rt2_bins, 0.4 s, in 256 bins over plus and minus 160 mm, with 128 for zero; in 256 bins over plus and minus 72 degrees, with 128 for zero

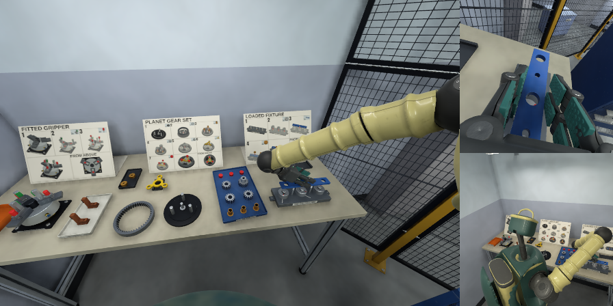R 748 -79 118, 42 -74 -53, -86 -50 1, 35. Head 23 37. Camera 131 34 656, 74 31 -60, 39 -92 0

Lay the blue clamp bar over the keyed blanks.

0 128 128 123 128 128 128 208 128 128
